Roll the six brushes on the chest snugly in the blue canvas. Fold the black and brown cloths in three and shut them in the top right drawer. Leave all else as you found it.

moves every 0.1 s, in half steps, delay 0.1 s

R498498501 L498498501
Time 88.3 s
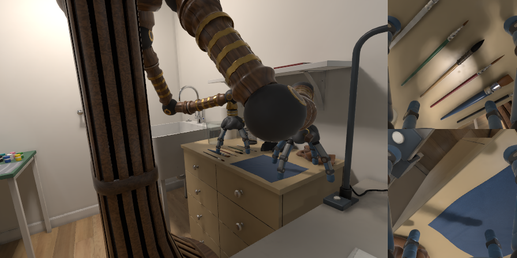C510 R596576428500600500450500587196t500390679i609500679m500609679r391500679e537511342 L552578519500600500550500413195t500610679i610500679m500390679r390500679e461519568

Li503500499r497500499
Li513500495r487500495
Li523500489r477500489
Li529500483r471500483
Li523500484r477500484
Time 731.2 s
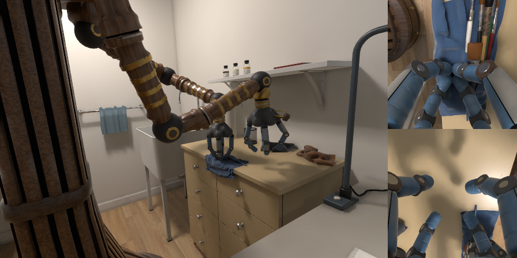C510 R575563456509599505404507526069t500451679i538500679m500539679r461500679e475527419 L530581489500600500526500597007t500513678i514500678m500486679r486500678e461471556

Rt500513499m500496499r504500499 L507500504
Rt500503498i493500498m500492498r507500498 L511500505t500501501
Rt500502500i499500500m500498500r501500500 L510500507r500500501
Rt500502500i498500499m500499500r501500500 L510500507t500502501
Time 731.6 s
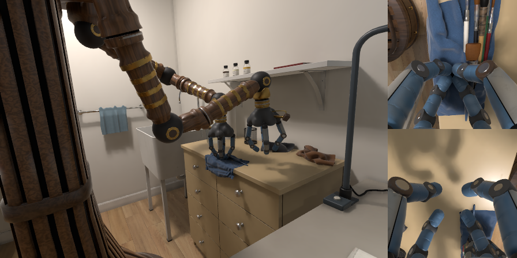C510 R575563456509599505404507526050t500463678i532500678m500532678r468500678e475527419 L532581490500600499526501597007t500513678i514500678m500486679r486500678e462471556

Rt500506499i495500498m500496498r504500498 L512500508
Rt500501500i502500500m500501500r499500500 L512500508
Rt500501501i503500501 L510500507t500502501
Rt500499501 L511500505
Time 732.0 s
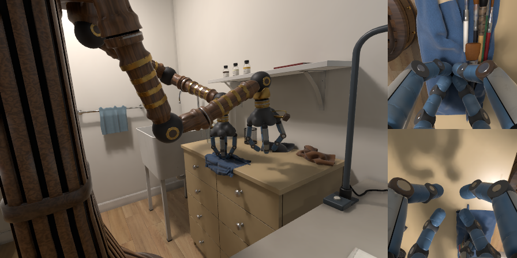C510 R575563456509599505404507526046t500466678i531500678m500531678r469500678e475527419 L535581492500600499526501597008t500514679i514500678m500486679r487500679e462471555

L510500507r498501501
L510500507
L510500507
L511500505r498500500
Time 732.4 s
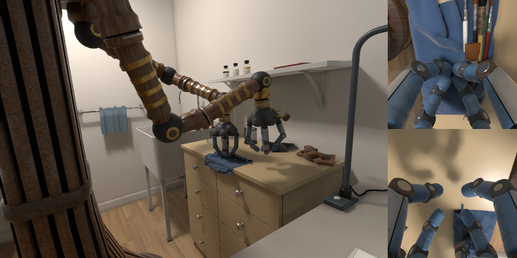C510 R575563456509599505404507526048t500466679i534500679m500533678r467500678e475527419 L538581493500600499526501597008t500514679i514500678m500486679r487500679e463470554

L511500505
L511500505e510496493
L510500507
L510500507r501500500
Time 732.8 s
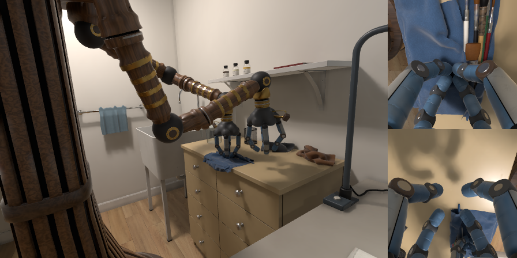C510 R575563456509599505404507526048t500466679i534500679m500533678r467500678e475527419 L541581495500600500526500597008t500513679i514500678m500486679r486500679e465470554

L510500507t500502501
L511500505
L511500505
L507500504
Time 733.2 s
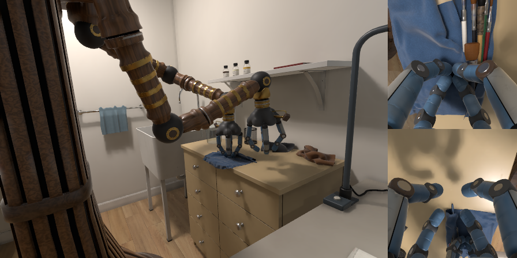C510 R575563456509599505404507526048t500466679i534500679m500533678r467500678e475527419 L543581496500600500526501597008t500514679i514500678m500486679r486500679e465470553

L505500504
L504500501
L502500501
L500500500
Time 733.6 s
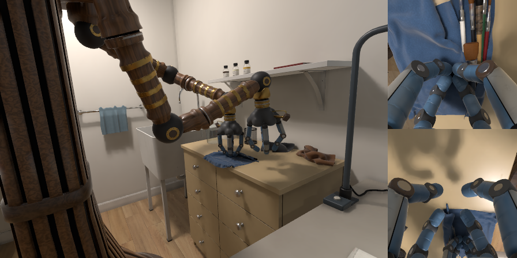C510 R575563456509599505404507526048t500466679i534500679m500533678r467500678e475527419 L544581497500600500526500597008t500514679i514500678m500486679r486500679e466470552

L500500500
hold
Lt500502501
hold
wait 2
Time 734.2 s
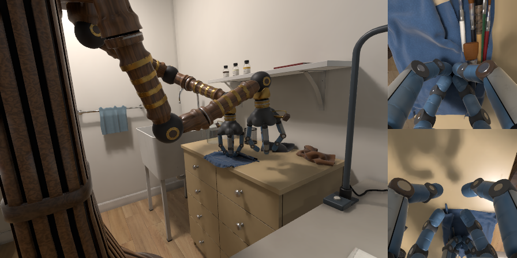C510 R575563456509599505404507526048t500466679i534500679m500533678r467500678e475527419 L545581497500600500526500597008t500514679i514500678m500486679r486500679e466470552

R498498501
hold
hold
hold
R499500504499500502500t500496500i504500500m500504500r495500500 L496492499t500508501i505500500m500495500r495500500
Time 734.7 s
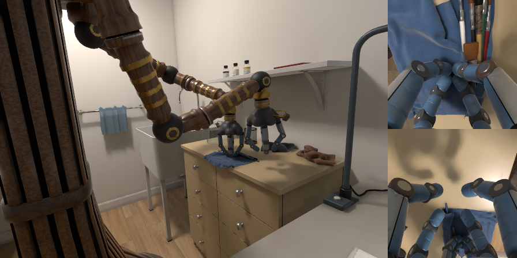C510 R575563456509599505404507526048t500466679i534500679m500533678r467500678e475527419 L544581497500600500526500597008t500514679i514500678m500486679r486500679e466470552

R499502510 L496484499t500516500i511500500m500489500r489500500
R497504516498500501500t500497500 L496474501t500517499i516500500m500484500r484500500
R496506520497500503500 L495466503t500515500i518500501m500482501r481500501
R495506524498500506500 L494462507t500508500
